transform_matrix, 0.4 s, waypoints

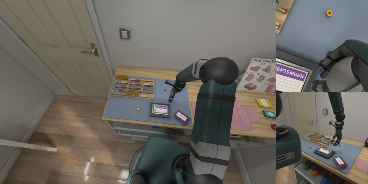R 481 155 107, -67 -2 -74, 74 -2 -67, 15, tips 15 32 124, 21 62 125, 4 62 126. Base. Head 26 57. Camera 2 203 875, 48 24 -84, 44 -90 0
matrix: 0.005 0.738 -0.675 0.481 1.000 -0.023 -0.018 0.155 -0.029 -0.674 -0.738 0.107; gripper: 0.015; thumb: 0.015 0.032 0.124; index: 0.021 0.062 0.125; middle: 0.004 0.062 0.126
base: 0.000 0.000 0.000
head: 0.456 1.001

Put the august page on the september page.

matrix: -0.271 0.860 -0.432 0.453 0.960 0.277 -0.052 0.313 0.075 -0.429 -0.900 0.131
head: 0.454 1.000
